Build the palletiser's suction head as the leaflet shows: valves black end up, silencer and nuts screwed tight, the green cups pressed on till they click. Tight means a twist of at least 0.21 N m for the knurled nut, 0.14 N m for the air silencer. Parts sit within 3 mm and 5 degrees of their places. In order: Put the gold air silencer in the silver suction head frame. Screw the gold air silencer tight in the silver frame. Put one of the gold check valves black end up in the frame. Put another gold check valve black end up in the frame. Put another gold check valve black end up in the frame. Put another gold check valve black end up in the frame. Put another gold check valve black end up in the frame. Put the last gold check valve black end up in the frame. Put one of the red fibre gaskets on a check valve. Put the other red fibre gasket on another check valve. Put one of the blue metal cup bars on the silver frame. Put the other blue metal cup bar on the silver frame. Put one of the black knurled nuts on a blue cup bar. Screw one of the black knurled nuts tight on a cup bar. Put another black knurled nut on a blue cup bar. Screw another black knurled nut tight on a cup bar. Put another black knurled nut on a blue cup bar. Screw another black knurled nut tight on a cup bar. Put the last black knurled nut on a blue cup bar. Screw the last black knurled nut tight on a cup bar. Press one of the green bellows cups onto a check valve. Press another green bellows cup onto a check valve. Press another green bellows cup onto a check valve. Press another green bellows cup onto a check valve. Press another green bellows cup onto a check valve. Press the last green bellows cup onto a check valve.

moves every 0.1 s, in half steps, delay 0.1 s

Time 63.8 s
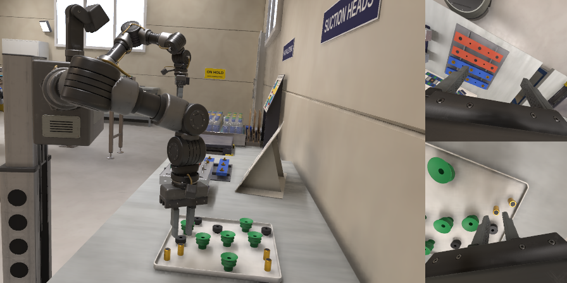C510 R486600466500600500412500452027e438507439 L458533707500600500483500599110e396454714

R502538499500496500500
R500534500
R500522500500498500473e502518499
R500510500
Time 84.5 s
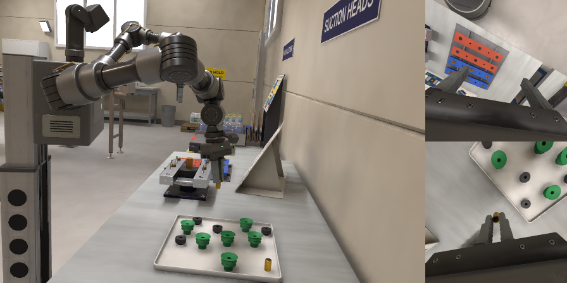C510 R506581541514598490444500417014e478486499 L458533707500600500483500599110e396454714

R448486610e506468600
R455494595500498500500e501468593
R470502564500498500500e500484566
R483510536e503504533
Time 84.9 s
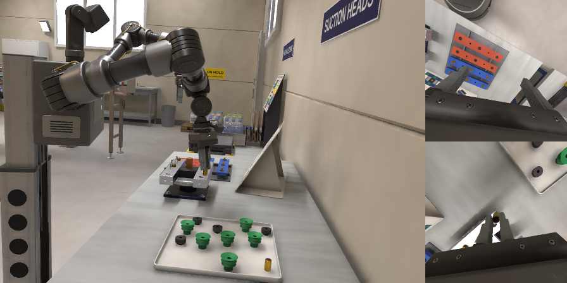C510 R496579562514598490445499417014e478482517 L458533707500600500483500599110e396454714

R494510513
R499504503
hold
hold
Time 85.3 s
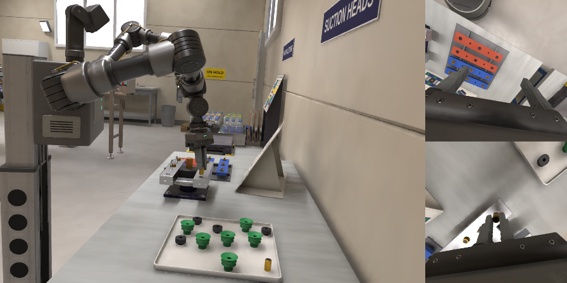C510 R495580565514599490445500416014e479482519 L458533707500600500483500599110e396454714

hold
R500508500
R499518498
R499524498
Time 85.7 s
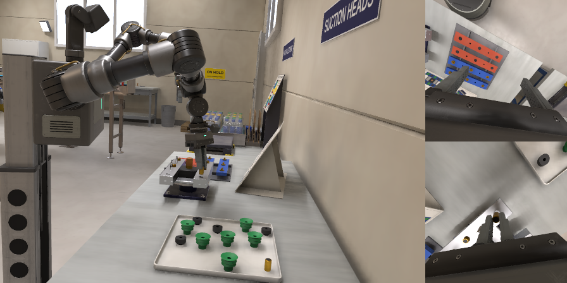C510 R495581565514599490445500416014e479484519 L458533707500600500483500599110e396454714

R500524500
R500522500
R500520500
R500512500
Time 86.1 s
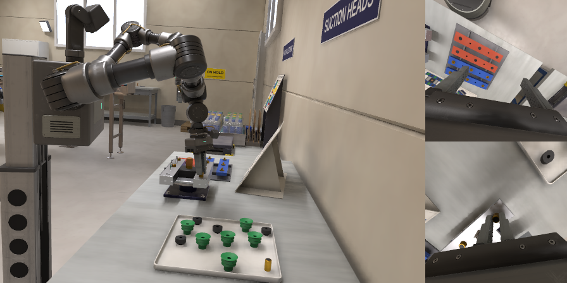C510 R495586565514599490445500416014e480487520 L458533707500600500483500599110e396454714

hold
hold
R500502500500500500513
hold
hold
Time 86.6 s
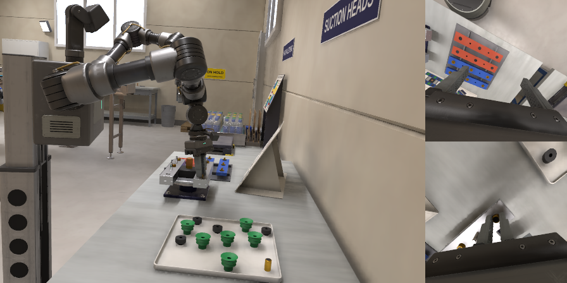C510 R495587565514599490445500416020e481488520 L458533707500600500483500599110e396454714

R500500500
R501492496
R503476490
R512472468
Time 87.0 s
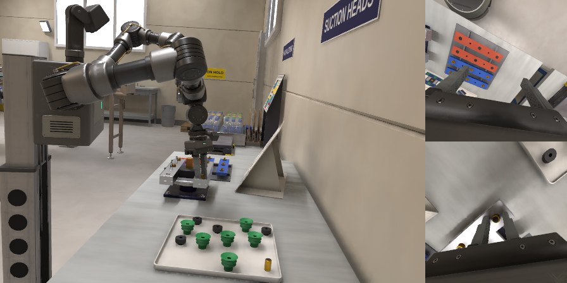C510 R495586565514599490445500416027e480486519 L458533707500600500483500599110e396454714

R527482433499502498500
R539500401497504497500
R546510384497504497500e487504411
R548516379499504496500e483508411
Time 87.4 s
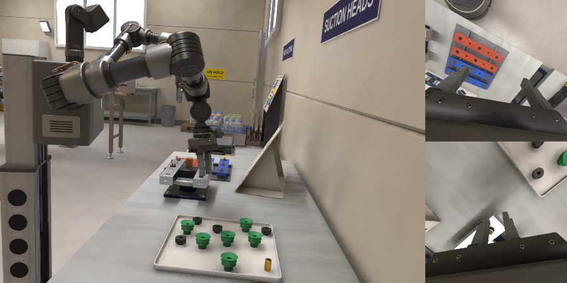C510 R501584550515598489444499417027e478486504 L458533707500600500483500599110e396454714

R549516381499504496500e481512411
R546516378497506497500e479516416
R546516380497506497500e477526417
R548516379497504497500e475538418
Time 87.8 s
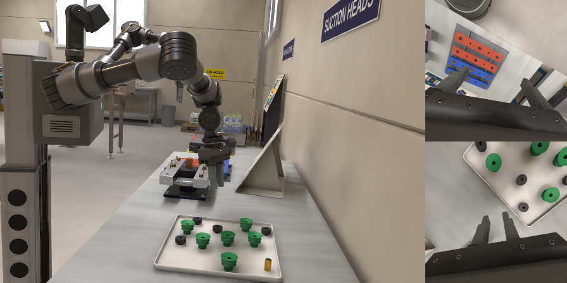C510 R511587525517598487441499419027e474489486 L458533707500600500483500599110e396454715

R548518379496504495500e474544420
R547518377496504495500e472544427
R546516380497504497500e476534445
R546516380497504497500e476536451
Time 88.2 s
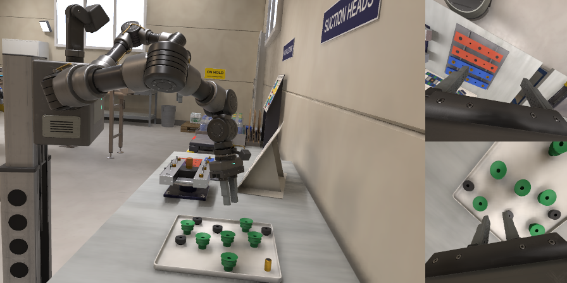C510 R521591500518597485439499421027e469498471 L458533707500600500483500599110e396454714

R549516381496504495500e479536459
R548518379496504495500e485534469
R548516379496504495500e490536478
R545514388498506494500
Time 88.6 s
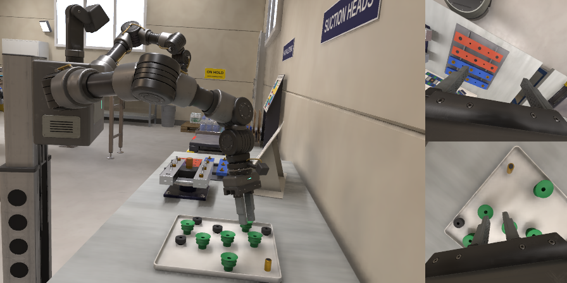C510 R532594475520596482436499423027e466505464 L458533707500600500483500599110e396454715

R539514401
R533510425497502497500
R522506450
R515502476
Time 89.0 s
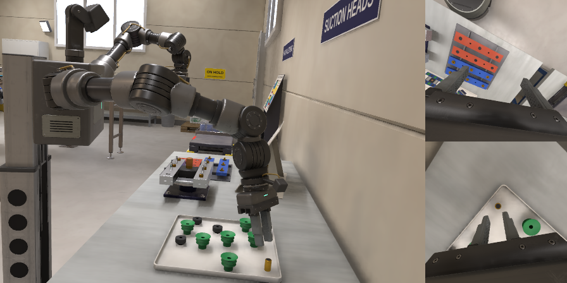C510 R539597456521596481434499424027e467510465 L458533707500600500483500599110e396454715

hold
hold
hold
hold
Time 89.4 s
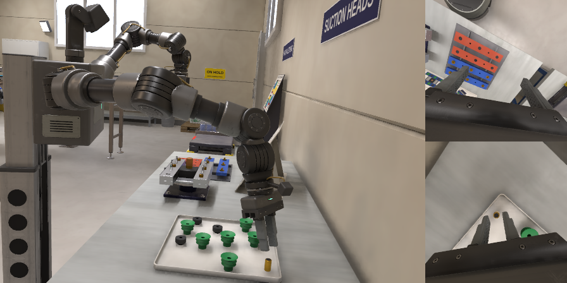C510 R540597454522596480434499424027e467510465 L458533707500600500483500599110e396454715

R501508502500504500500
R503520501500508500500
R503534501
R502538499500504500500
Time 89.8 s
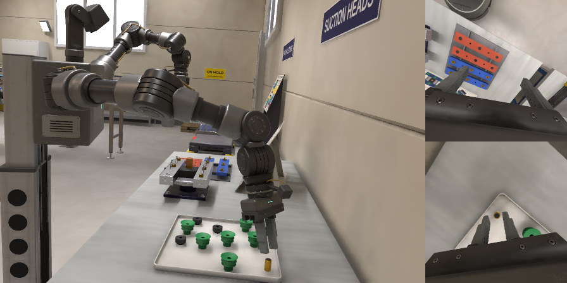C510 R541601454521596479432499427027e469513467 L458533707500600500483500599110e396454715

R499532498
R500522500500502500473
R501510502
hold
